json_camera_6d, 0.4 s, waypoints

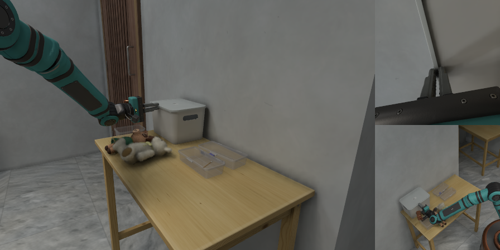R -146 -87 1067, 84 -19 50, 3 95 30, 8. Base. Camera 370, 1 -96 -28
{"arm": {"position": [-0.146, -0.087, 1.067], "rotation": [0.536, 0.233, -0.811, 0.033, 0.955, 0.296], "gripper": 0.008}, "base": [0.000, 0.000, 0.000]}

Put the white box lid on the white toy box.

{"arm": {"position": [-0.147, -0.087, 1.067], "rotation": [0.535, 0.230, -0.813, 0.031, 0.956, 0.291], "gripper": 0.038}, "base": [0.000, 0.000, 0.001]}
